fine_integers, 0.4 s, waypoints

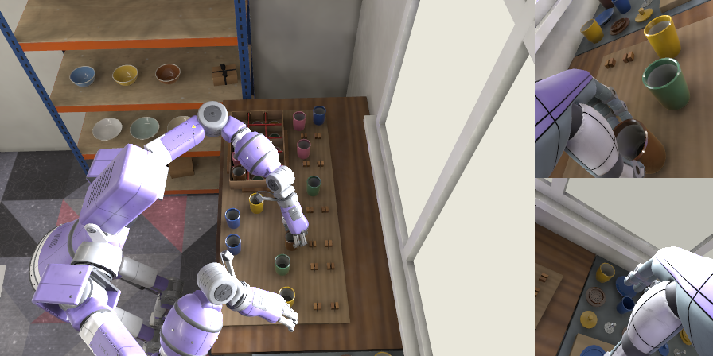R 555 -174 357, 0 0 -100, 100 0 0, 96, tips 15 -12 123, 21 106 124, 4 106 125, -13 107 122. L 578 186 81, 0 -1 -100, -63 77 -1, 46, tips 15 -15 125, 24 -77 126, 6 -76 126, -10 -40 66. Base. Camera 632 -547 1506, -10 55 -83, 99 15 -2
55509,-17386,35745,-22210,-22207,-11,9600,1493,-1202,12307,2112,10564,12425,394,10632,12533,-1255,10667,12163,57826,18636,8109,-10593,29569,-89,4634,1487,-1503,12476,2392,-7687,12565,595,-7588,12575,-1003,-4035,6601,0,0,0

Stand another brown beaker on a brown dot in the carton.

55509,-17410,35729,-22209,-22207,-14,9600,1492,-1200,12307,2112,10562,12425,393,10631,12533,-1256,10666,12164,57789,18677,7868,-10600,29564,-80,2880,1786,-4708,11617,2262,-6272,12297,595,-6268,12089,-1003,-4038,6216,-3,-8,0
